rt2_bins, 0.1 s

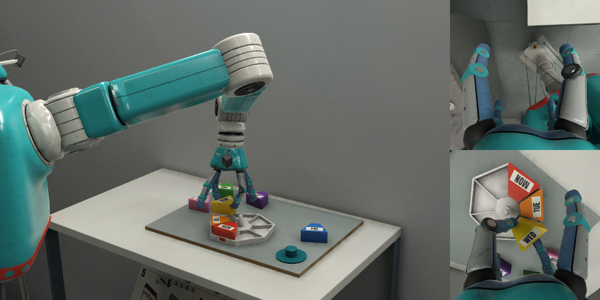R 270 -567 69, -18 9 -98, 81 58 -9, 38, tips 0 -25 123, 80 0 120, 0 26 123, -80 0 120. L 351 -52 282, 0 0 -100, 0 -100 0, 126, tips 0 73 123, 73 0 123, 0 -73 123, -73 0 123. Base. Camera -1050 -451 621, 95 -8 -31, -9 -100 -3

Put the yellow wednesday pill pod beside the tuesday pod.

0 128 128 124 128 128 128 207 128 128 128 128 128 128 128 128 128 128 128 128 128 128 128 128 128 128 0 128 128 128 128 128 128 128 128 128 128 128 128 128 128 128
